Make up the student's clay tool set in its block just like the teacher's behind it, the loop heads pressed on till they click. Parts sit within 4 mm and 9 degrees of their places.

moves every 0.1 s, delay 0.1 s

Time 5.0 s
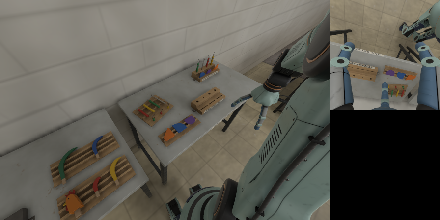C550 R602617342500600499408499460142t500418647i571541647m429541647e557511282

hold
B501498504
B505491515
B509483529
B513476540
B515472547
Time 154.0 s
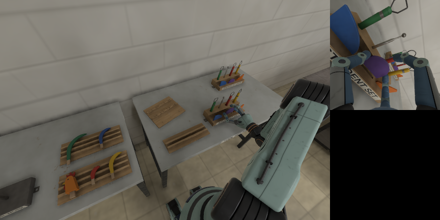C550 R607658382461511591572441538065t500455646i526515644m461524647e607568316

R499505500
R499504499
R498503499
R498502499499500501500
R500502500499500502500
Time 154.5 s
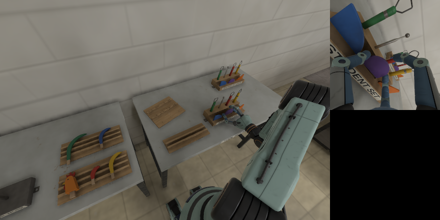C550 R606660382461511591571441538065t500455646i526515644m461524647e608569317

R502502501498500504500
R502503501497500505500
R502503502494500503500
R502503503491500499500
R500503503489500496500
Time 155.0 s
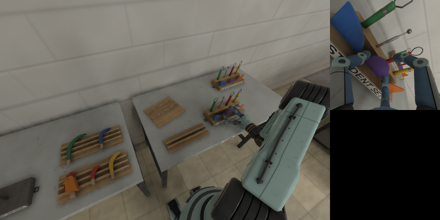C550 R607662382460516590574448542065t500455646i526515644m461524647e608569317

R499503503487500495500
R499503502488500495500
R500502502491500496500
R500501502495500498500
R500501501497500499500
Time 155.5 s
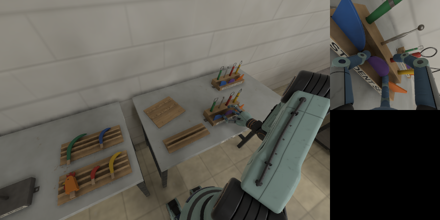C550 R607664383462536586570451551065t500455646i526515644m461524647e603560316

hold
hold
R500500499t500508499m507489498
R500499500t500503500m503496500
R500499500t500499500i501501500m499500500
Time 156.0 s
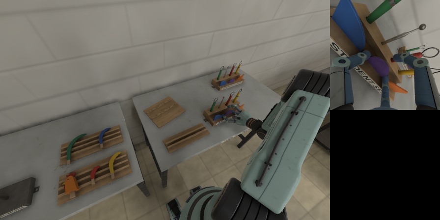C550 R606664383463537585570452552065t500455646i526515644m460524647e602559316

R500499500t500497500i503502500m498501500
R500499500t500495500i505503500m496502500
R500498499
R503492492m498501500
R507484485t500495500i509505501m496502500
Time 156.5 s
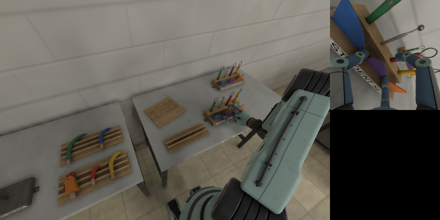C550 R607663383463537585570452552075t500450646i530517644m456527647e602559316

R510473478t500486500i522512502m488506500
R512463474t500489500i521512502m490504500
R511457476
R508457482t500499500i506504500
R505463487
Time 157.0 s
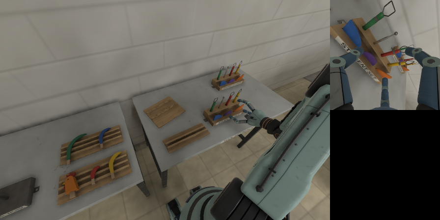C550 R612645371463537585570451552107t500438647i552530646m446531647e602545305

R504473491
R504485494i501501500
R502495496
hold
hold
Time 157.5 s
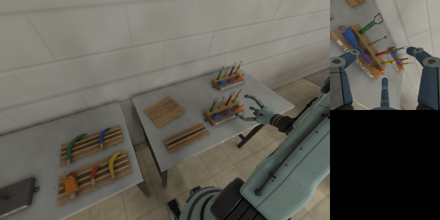C550 R614635367463537585570452552108t500438647i554531647m446531647e598535298

R500501500
hold
hold
hold
hold
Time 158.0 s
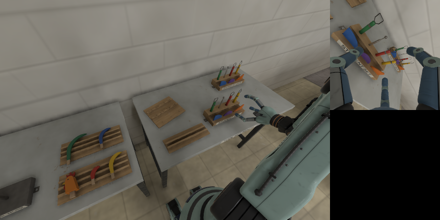C550 R614635367463537585570452552109t500438647i554531647m446531647e598536298

hold
hold
hold
hold
hold
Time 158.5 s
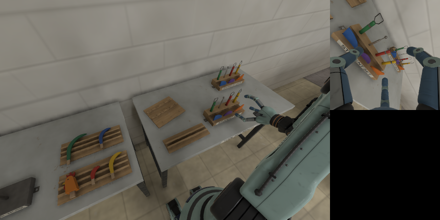C550 R614635367463537585570452552109t500438647i554531647m446531647e598536298

hold
hold
hold
hold
hold
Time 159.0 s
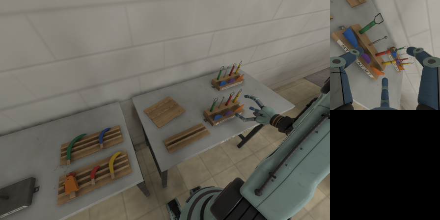C550 R614635367463537585570452552109t500438647i554531647m446531647e598536298

done
